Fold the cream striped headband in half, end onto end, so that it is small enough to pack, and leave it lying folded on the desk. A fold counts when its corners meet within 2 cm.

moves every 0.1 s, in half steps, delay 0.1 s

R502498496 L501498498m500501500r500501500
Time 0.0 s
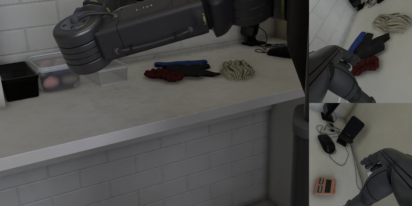C519 R615529555500600500532500595081t513490603i518589604m503590605r489590602l476588586e659476476 L495555534500600500468500405081t513510603i518411604m503410605r489410602l476412586e463537447

L514500507500498500500t500494501i500506501m500506500r500506500l500504502
L535502524500496500500t500489501i500511501m500512500r500512500l500509504e498496537
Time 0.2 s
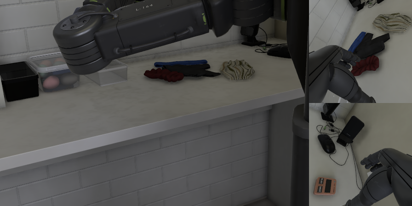C519 R615529555500600500532500595081t513490603i518589604m503590605r489590602l476588586e659476476 L496555534500600500468500405081t513509604i518412605m503412605r489412602l476413586e463536447

L563506544500494500500t500492501i500512501m500512500r500512500e497486565
L589510565500490500500t500494500i500504500m500505500r500505500e500476596
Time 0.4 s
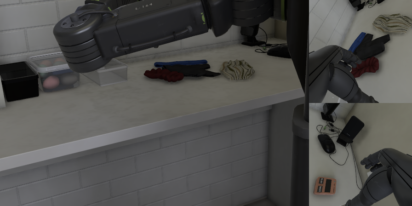C519 R615529555500600500532500595081t513490603i518589604m503590605r489590602l476588586e659476476 L498555536500600500469500405071t513503605i518419606m503419605r490418602l476418589e463536448

L605512577502488501500t500497500i500501500r500504500l501503502e503454613
L613516583502488501500t500494500i500501500m500501500r500502500e510438622
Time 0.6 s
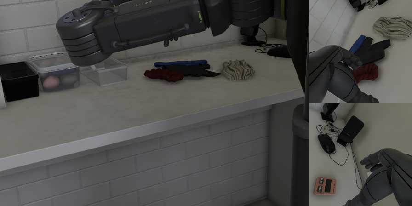C519 R615529555500600500532500595081t513490603i518589604m503590605r489590602l476588586e659476476 L505556541500600499472499404066t513500605i518422606m503422605r490422602l476421590e463535455

L615518584502488501500t500498500m500503500
L617522583503486499500t500496500m500502500
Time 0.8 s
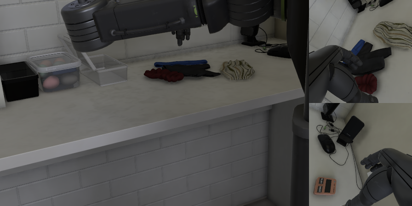C519 R615529555500600500532500595081t513490603i518589604m503590605r489590602l476588586e659476476 L514558548500600499475499403063t513497605i518423606m503422605r490424602l477422591e463530464

L617524583503486499500t500492500i500504500m500503500
L617526585503486499500t499500500i500501500m500501500e572378637
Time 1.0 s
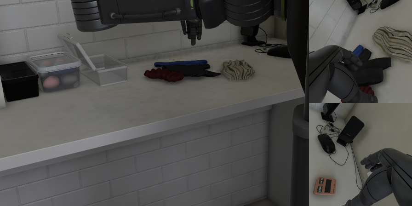C519 R615529555500600500532500595081t513490603i518589604m503590605r489590602l476588586e659476476 L525560556500600499479499402058t513495605i518424606m503424605r490424602l477423591e467519480

L615530584503486499500t500502500e591376633
L615532584503486499500e616382632
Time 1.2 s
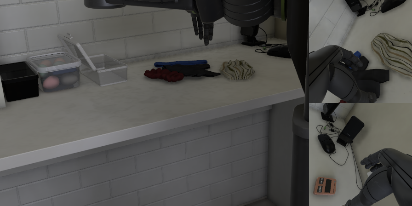C519 R615529555500600500532500595081t513490603i518589604m503590605r489590602l476588586e659476476 L532562561500600499482499402056t513493605i518425606m503425605r490424602l477423591e470514485

L603530576503488499500e619404613
L588526562503490499500e609432591
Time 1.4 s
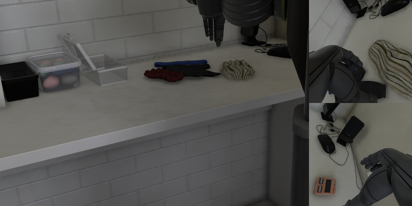C519 R615529555500600500532500595081t513490603i518589604m503590605r489590602l476588586e659476476 L541564568500600499486499401059t513496605i518425606m503425605r490424602l477423591e478504496

L561518543e584454561
L535510524e550480535
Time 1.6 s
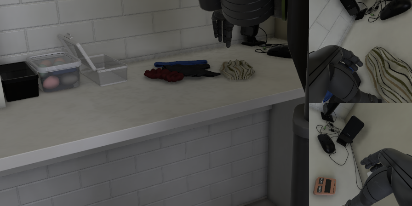C519 R615529555500600500532500595081t513490603i518589604m503590605r489590602l476588586e659476476 L547567573500600499488499401059t513497605i518425606m503425605r490424602l477423591e487498503

L517502511e525490517
hold
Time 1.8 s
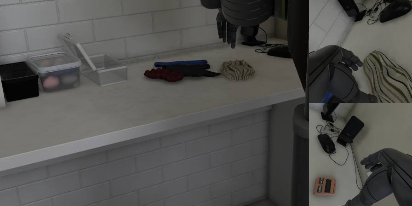C519 R615529555500600500532500595081t513490603i518589604m503590605r489590602l476588586e659476476 L550568575500600499489499401059t513497605i518425606m503425605r490424602l477423591e492495507

hold
hold
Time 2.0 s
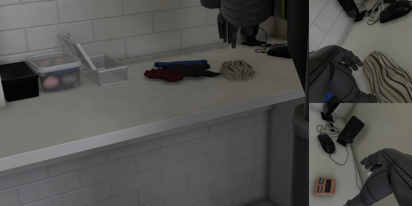C519 R615529555500600500532500595081t513490603i518589604m503590605r489590602l476588586e659476476 L550568575500600500489500401059t513497605i518425606m503425605r490424602l477423591e493495507

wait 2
L502498496
L503496495
hold
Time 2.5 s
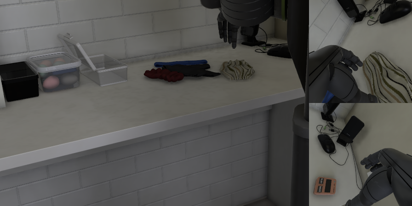C519 R615529555500600500532500595081t513490603i518589604m503590605r489590602l476588586e659476476 L551568575500600500489500401059t513497605i518425606m503425605r490424602l477423591e493495507

hold
hold
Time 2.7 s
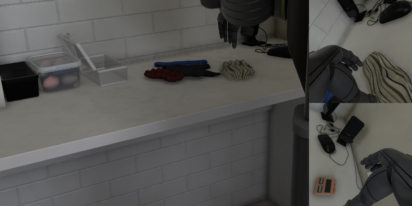C519 R615529555500600500532500595081t513490603i518589604m503590605r489590602l476588586e659476476 L551567575500600500489500401059t513497605i518425606m503425605r490424602l477423591e493495507

L501502498m500501500l500502501
L508522502t500495500i500504500m500504500r500505500l500505501e523496516
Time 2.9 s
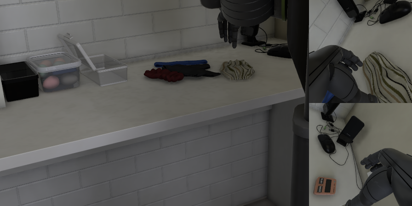C519 R615529555500600500532500595081t513490603i518589604m503590605r489590602l476588586e659476476 L551567575500600500489500401059t513497605i518425606m503425605r490424602l477423591e493495507

L514548507e538498527
L519568511t500496500i500504500e545510535
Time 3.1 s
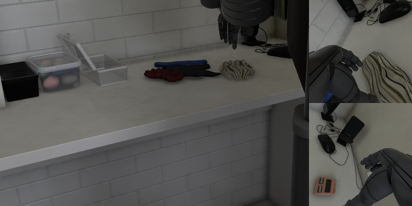C519 R615529555500600500532500595081t513490603i518589604m503590605r489590602l476588586e659476476 L551569575500600500489500401056t513495605i518426606m503427605r490426602l477426592e493495508

L519578511t500497500i500501500
L516578508t500492500i500503500m500503500e541526535
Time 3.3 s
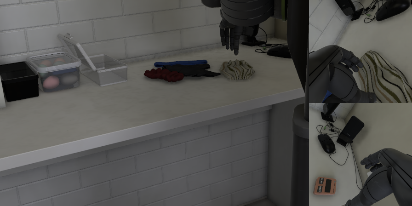C519 R615529555500600500532500595081t513490603i518589604m503590605r489590602l476588586e659476476 L553576577500600500489500401051t513492605i518429606m503429605r490429602l477428592e499495511

L510572503t500499500i500501500m500501500e539520530
L505560498t500502500
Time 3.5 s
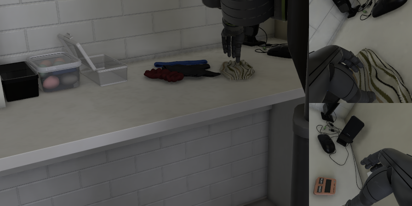C519 R615529555500600500532500595081t513490603i518589604m503590605r489590602l476588586e659476476 L554581577500600500489500401047t513489605i518430606m503430605r490429602l477428592e500497513

L504546497
L502528496
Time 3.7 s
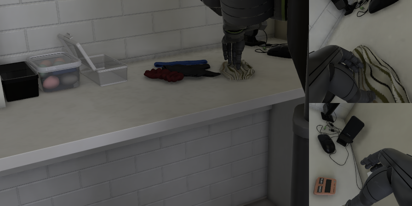C519 R615529555500600500532500595081t513490603i518589604m503590605r489590602l476588586e659476476 L554587577500600500489500401049t513491605i518430606m503430605r490429602l477428592e503499515

Lt500501500
hold
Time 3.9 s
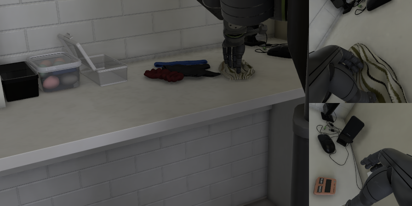C519 R615529555500600500532500595081t513490603i518589604m503590605r489590602l476588586e659476476 L554588577500600500489500401050t513492605i518430605m503430605r490429602l477428592e504499516

hold
hold
Lt500495500i500505500m500505500r500505500l500505500
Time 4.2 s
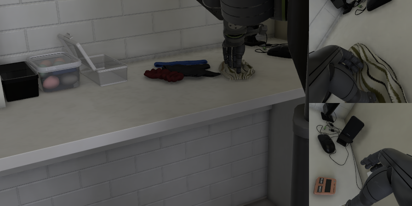C519 R615529555500600500532500595081t513490603i518589604m503590605r489590602l476588586e659476476 L554588577500600500489500401050t513492605i518430605m503430605r490429602l477428592e504499516

hold
Lr500505500
Lt500495500i500505500m500505500r500505500l500504500
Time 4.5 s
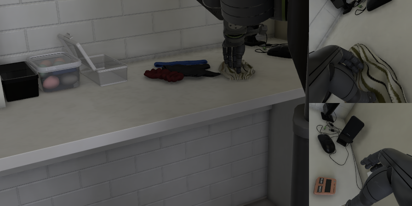C519 R615529555500600500532500595081t513490603i518589604m503590605r489590602l476588586e659476476 L554588577500600500489500401046t512491605i518432605m503432605r490432602l477432592e504499516

Li500505500m500505500r500505500l500504500
Lt500495500i500505500r500505500l500504500
